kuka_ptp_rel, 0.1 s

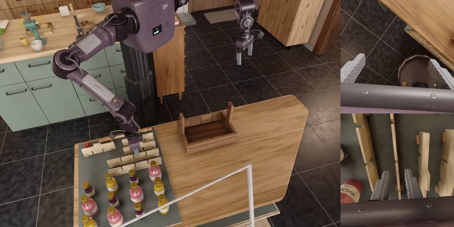R joints 78 85 -117 103 -52 -9 50, 326 -449 94, 0 0 -100, -82 58 0, 25. L joints 115 65 -123 111 -70 0 -47, 474 312 283, 17 0 -99, -3 -100 0, 110. Torso joints 892. Base. Camera 947 -859 1070, -48 52 -71, 77 64 -5

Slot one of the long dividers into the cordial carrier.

R: PTP_REL {A1 -1.37, A2 -1.36, A3 -0.54, A4 -1.45, A5 1.97, A6 0.22, A7 -0.02}
L: PTP_REL {A1 0.02, A2 0.03, A3 0.00, A4 0.05, A5 -0.02, A6 -0.02, A7 0.02}
